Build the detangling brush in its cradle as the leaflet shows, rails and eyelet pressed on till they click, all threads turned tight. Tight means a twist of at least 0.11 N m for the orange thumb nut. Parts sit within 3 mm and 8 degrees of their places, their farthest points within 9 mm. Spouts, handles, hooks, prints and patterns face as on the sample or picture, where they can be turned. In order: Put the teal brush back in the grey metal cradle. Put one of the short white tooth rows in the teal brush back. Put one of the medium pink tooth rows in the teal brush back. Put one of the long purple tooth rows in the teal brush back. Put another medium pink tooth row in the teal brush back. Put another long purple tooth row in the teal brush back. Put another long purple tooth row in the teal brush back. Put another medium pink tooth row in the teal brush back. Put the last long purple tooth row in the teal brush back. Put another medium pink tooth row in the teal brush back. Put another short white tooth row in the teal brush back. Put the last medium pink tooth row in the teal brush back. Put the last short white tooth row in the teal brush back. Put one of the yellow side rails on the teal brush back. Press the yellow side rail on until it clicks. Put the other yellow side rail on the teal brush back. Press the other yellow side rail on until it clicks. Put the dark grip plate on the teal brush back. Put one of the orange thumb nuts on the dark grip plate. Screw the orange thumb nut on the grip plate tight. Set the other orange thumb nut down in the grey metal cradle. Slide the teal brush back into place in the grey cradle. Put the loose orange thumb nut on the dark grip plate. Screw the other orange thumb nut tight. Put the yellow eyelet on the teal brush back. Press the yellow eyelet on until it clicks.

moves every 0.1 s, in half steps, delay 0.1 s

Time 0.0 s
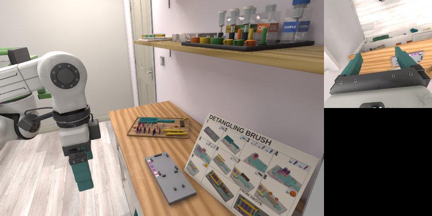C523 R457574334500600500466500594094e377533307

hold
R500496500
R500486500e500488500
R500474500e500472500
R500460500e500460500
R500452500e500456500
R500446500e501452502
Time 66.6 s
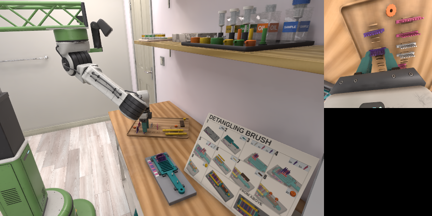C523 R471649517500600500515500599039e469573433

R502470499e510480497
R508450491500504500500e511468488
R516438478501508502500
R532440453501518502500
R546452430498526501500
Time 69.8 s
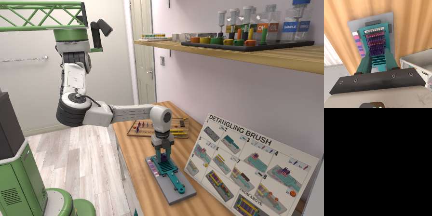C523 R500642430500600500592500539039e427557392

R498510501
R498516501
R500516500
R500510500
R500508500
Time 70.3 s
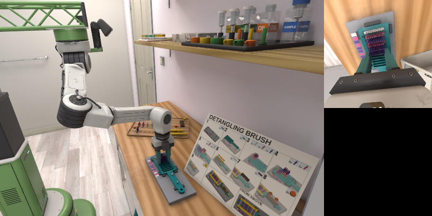C523 R500645430500600500593500538039e427559392

R500502500
hold
hold
R500500500500500500510
R500500500500500500508
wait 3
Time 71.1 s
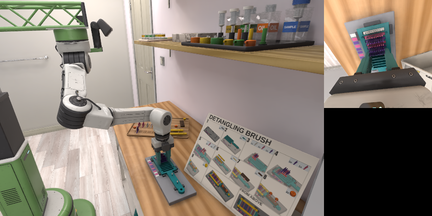C523 R500645430500600500593499538044e427559392

R500500500
R500492500e506488498
R500476500
R498460509500498500500
R498454528500492500500
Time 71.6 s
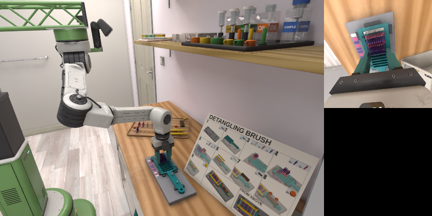C523 R500642430500600500593500538047e427556391

R496464556500480500504
R494482583500470500500e539492511
R492494605501464502500
R490498614501460502500
R488500614500460500500
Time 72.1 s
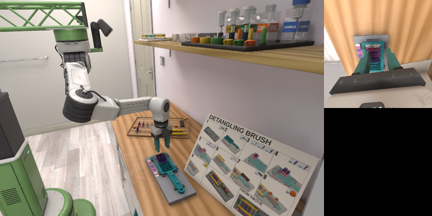C523 R498636449500600500581500558050e438555395

R490502614500460500500e568510540
R491500616500460500500e575506547
R491498616500460500500e574508553
R490500614500460500500e574508559
R492500613500460500500
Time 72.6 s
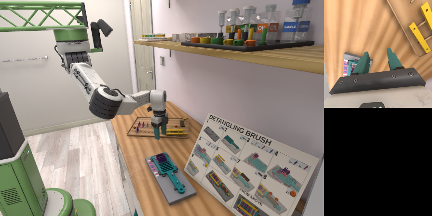C523 R496636479500600500555500583051e457557408

R490500614502460499500
R490498614502460499500
R490498614500460500500e568504586
R490500614500460500500e566500593
R492502607500462500500e554502590
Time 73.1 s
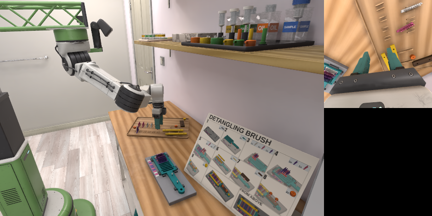C523 R493636509500600500521500598051e474560430

R493506594500468500500e542508584
R495518573500474500500e526514567
R497534551502482499500e514518548
R498536530502490499500
R498528513
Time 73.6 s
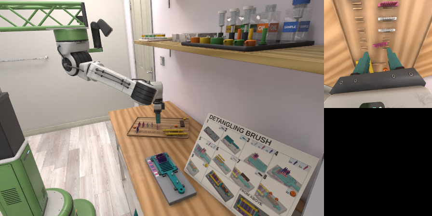C523 R492641529500600500497500600051e481563446

R499516502
hold
hold
hold
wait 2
R500510500
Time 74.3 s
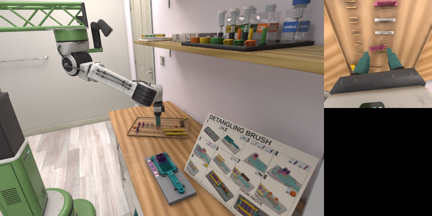C523 R491644530500600500497500600051e481564447

R499518498500498500500
R499524498
R500522500
R498514501
hold
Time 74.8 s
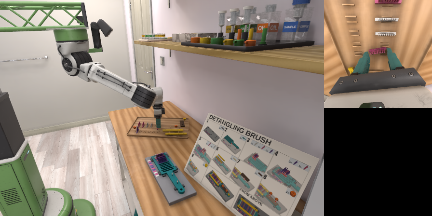C523 R491649529500600500496500600051e480567447

hold
R500498500500500500485
hold
hold
R500500500
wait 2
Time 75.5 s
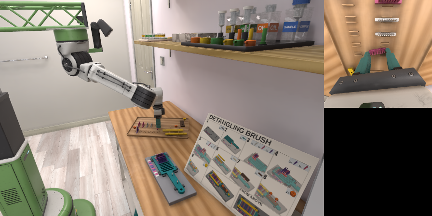C523 R491649529500600500496500600039e480567447

R500500500500500500494
hold
R500496500
R500484500
R501466496500502500500
R501446483500506500500e504468478
R502434464500512500500e498462459
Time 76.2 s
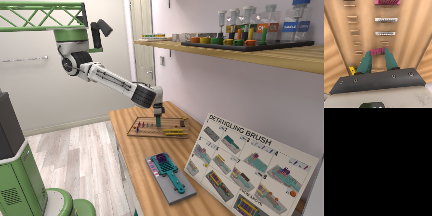C523 R491645529500600500497500600039e480564445

R506440431500522500500e484464432
R507458406501532502500e465474410
R510478388499538502500e450484402
R509492384498540501500e440490405
R509500384500540500500e434494411
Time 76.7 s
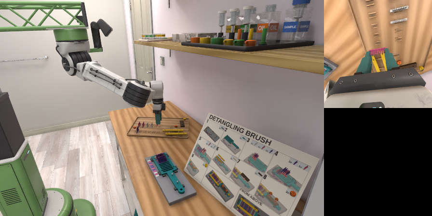C523 R493633507500600500522500598039e470558423

R509500384500540500500e429492415
R511500384500538500500e427490424
R510500382498538501500e427488430
R509500383498540501500e427488438
R509500384500540500500e427488445
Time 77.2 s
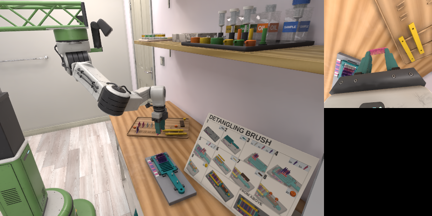C523 R496633477500600500555500584039e451555403

R511500384500540500500e427488451
R511500384500540500500e431488458
R511500384498540501500e437486465
R510498386498538501500
R508498395500534500500
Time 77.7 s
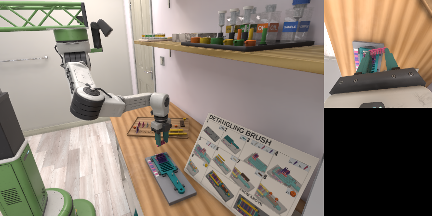C523 R499634446500600500581500559039e434552393

R506500410500530500500
R507504433499522498500
R505512455498516499500
R503526476e496508501
R502536491500504500500e504514505
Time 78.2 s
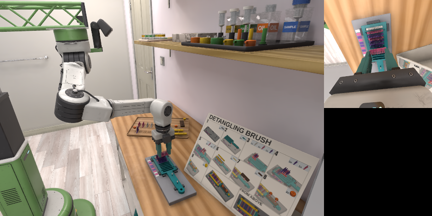C523 R501635428500600500592500540039e427553390

R500532500
R499522502
R500510500
R500504500
hold
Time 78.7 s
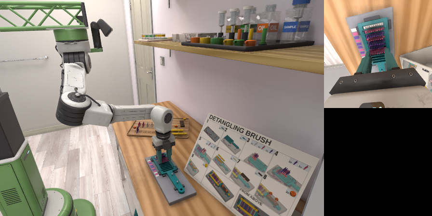C523 R501641427500600500592500539039e427556391

hold
hold
R500502500
R501506502
R501512502
R498516501
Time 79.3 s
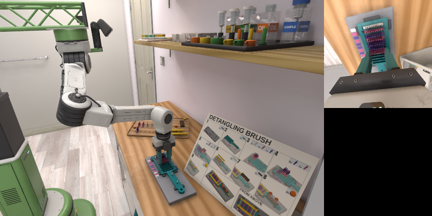C523 R501643428500600500592500539039e427557392

R498514501
R500510500
hold
hold
R500502500500500500510
R500502500500500500508
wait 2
